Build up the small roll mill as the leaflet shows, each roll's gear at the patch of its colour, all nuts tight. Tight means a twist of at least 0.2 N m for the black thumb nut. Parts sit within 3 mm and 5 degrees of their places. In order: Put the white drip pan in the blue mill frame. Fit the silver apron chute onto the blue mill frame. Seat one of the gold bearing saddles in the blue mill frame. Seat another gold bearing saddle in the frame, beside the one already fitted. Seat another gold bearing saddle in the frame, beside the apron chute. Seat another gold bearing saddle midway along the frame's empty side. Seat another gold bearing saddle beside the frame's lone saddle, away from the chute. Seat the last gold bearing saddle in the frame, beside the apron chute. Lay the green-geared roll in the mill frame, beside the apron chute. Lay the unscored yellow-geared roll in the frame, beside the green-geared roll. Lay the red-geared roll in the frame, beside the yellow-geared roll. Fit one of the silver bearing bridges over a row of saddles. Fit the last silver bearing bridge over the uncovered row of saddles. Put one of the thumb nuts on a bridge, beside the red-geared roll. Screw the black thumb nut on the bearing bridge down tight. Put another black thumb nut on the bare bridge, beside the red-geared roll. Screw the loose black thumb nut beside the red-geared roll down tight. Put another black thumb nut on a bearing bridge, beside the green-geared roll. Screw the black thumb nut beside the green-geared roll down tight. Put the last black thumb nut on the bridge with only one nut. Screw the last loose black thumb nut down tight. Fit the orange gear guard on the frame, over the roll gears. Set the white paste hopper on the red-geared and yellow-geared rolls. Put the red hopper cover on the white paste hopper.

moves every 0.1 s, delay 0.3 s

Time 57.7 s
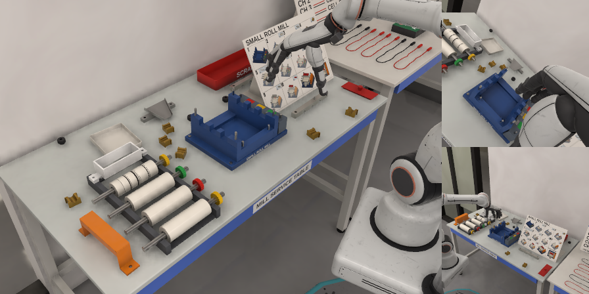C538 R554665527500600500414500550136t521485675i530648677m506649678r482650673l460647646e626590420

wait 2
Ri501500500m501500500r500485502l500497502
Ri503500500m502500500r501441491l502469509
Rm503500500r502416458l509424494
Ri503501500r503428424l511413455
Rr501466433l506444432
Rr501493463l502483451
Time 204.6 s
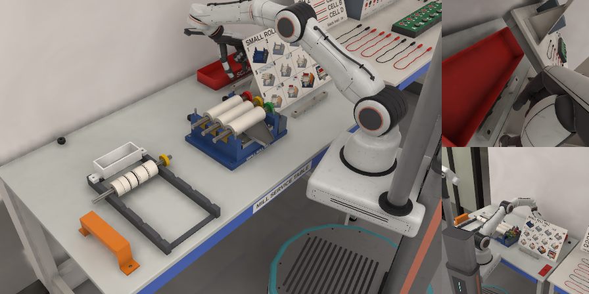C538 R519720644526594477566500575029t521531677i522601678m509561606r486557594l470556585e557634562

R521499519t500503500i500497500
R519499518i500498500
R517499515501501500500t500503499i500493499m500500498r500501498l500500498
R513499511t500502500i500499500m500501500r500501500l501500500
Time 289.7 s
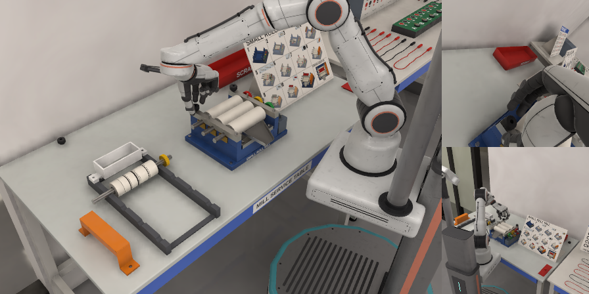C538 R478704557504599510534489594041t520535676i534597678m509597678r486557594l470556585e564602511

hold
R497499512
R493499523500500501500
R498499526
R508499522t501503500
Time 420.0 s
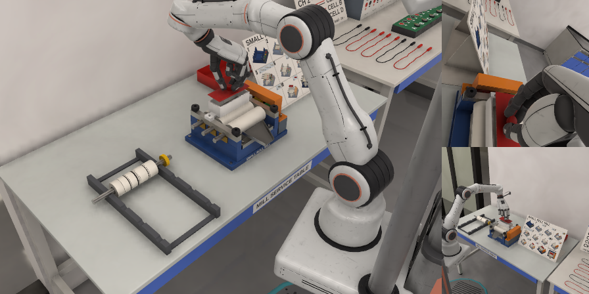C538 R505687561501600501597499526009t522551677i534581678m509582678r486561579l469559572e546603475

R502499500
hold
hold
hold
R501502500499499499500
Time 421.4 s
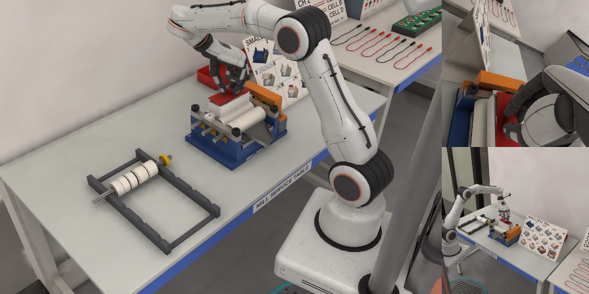C538 R505691561503600500596497529008t523551677i534581678m508581678r486561579l469559572e545604476

R500503498499495500500
R501503498
R501503499
R501503500500500499500t499510497i498494498
R500503500
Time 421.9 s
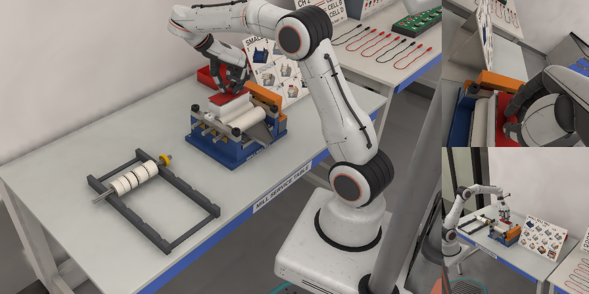C538 R505691561503600499594497533008t524552676i534581678m508581678r486561579l469559572e546604475

R500503499
R500503498
hold
R501503499
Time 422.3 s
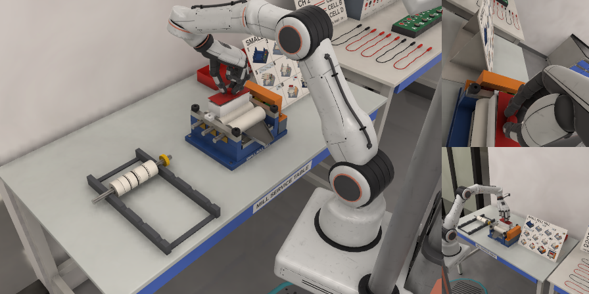C538 R505691561504600500594497533008t523552676i534581678m508581678r486561579l469559572e545604476

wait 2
R501503497500497500500t498510497
R501503497500495500500
hold
R502503499
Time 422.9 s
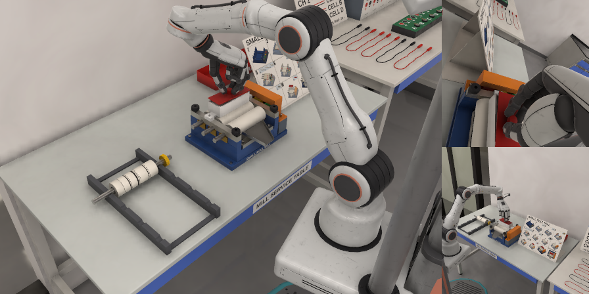C538 R505691561504600500594497534008t523552676i534581678m508581678r486561579l469559572e546603475

R502503500
R501503500
R500503500
R500503500
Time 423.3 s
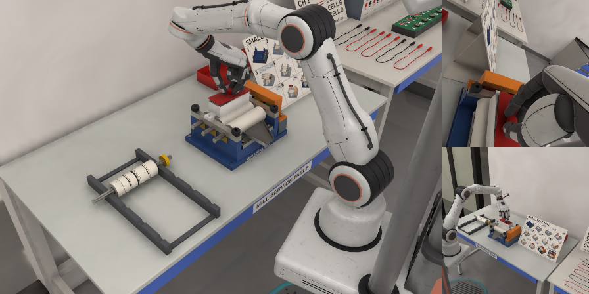C538 R505691561503600500593497537008t523552676i534581678m508581677r486561579l469559572e547603474

R499503499
hold
R500503497
R501503497t497509497m501494497
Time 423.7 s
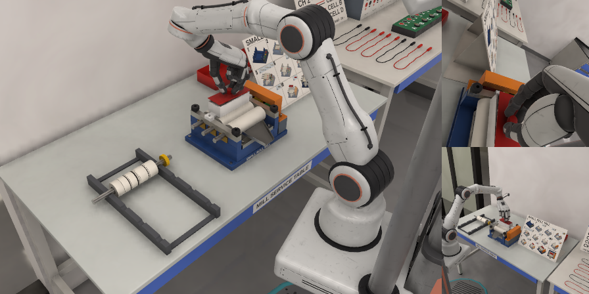C538 R505691561503600500593497537008t523552676i534581678m508581678r486561579l469559572e546603475

hold
R502500500
hold
hold
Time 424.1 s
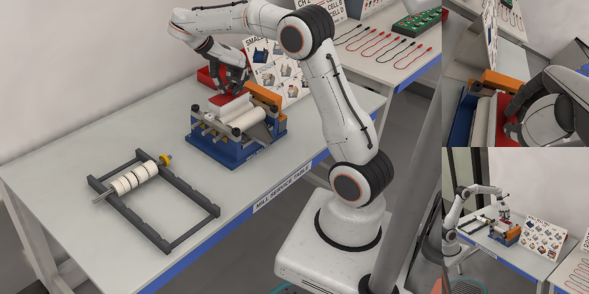C538 R505692561504600500593497537009t522552676i534581678m509582678r486561579l469559572e546603474

hold
R501500499t499505499i500497500m500497499
Rt500501500i500500501m500499500
Rt500499500i500501500m500501500
Rt500499499i499502499m500502499
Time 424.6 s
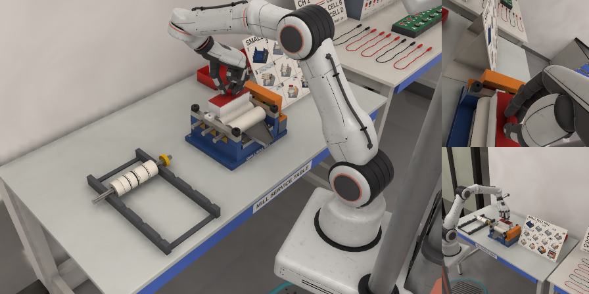C538 R505692561504600500593497537009t522551676i534581678m509582678r486561579l469559572e546603475

Rt500498499i500503499m500503499
Rt500497500i500503500m500503500
Rt499493500i500508500m500507500r500498505l501498504
Rl500498505
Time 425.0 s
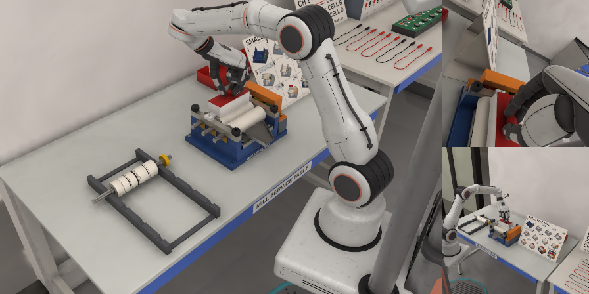C538 R505692561504600500593497537013t522549676i533582678m509584677r486561579l469559572e546603474

Rm500504500r500497510l501497508
Rl500499505
Rr500500505l500500504
Rr500500503l500500502
